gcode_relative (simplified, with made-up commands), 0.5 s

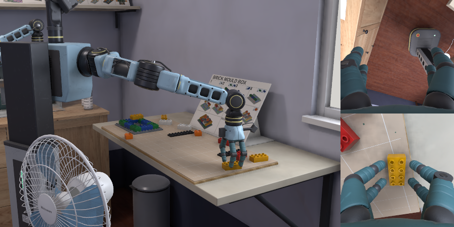R 167 -759 42, 0 0 -100, -65 -76 0, 40, tips 19 -27 131, 19 29 131, -19 29 131, -19 -29 131. L 286 419 299, 0 0 -100, 0 -100 0, 112, tips 19 66 131, 19 -66 131, -19 -66 131, -19 66 131. Base. Camera -1062 -1314 510, 81 54 -22, 55 -83 -1

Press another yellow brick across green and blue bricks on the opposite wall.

T1 G91 G1 X0.3 Y0.3 Z-5.2 A0.0 B0.0 C0.0 S27.4
T1 M100 (thumb) -1.0 2.7 0.1
T1 M100 (index) 0.0 -0.8 0.1
T1 M100 (middle) 0.0 -8.5 0.0
T1 M100 (ring) 0.0 5.7 0.0
